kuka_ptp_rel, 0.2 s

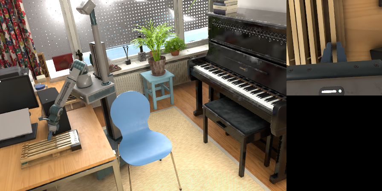R joints -68 66 -39 84 20 27 55, 581 368 58, 43 -16 -89, -34 -94 0, 10. Torso joints 543. Base. Camera 930 1999 1039, -54 -71 -44, -75 65 -12

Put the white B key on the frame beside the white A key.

PTP_REL {A1 0.01, A2 0.05, A3 0.01, A4 -0.05, A5 -0.01, A6 0.01, A7 0.00}
GRIP(25.5)
